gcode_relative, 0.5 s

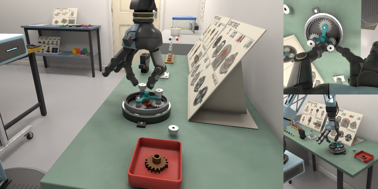R 634 79 93, 0 0 -100, -91 42 0, 32, tips 0 -29 176, 30 124 157, 0 27 178, -30 123 158. Camera 681 -533 313, -7 91 -40, 100 8 1

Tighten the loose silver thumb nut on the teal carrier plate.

G91 G1 X0.1 Y0.1 Z-2.6 A-0.1 B0.0 C9.6 S31.4
M100 (thumb) 0.0 0.9 0.0
M100 (middle) 0.0 -1.6 0.0
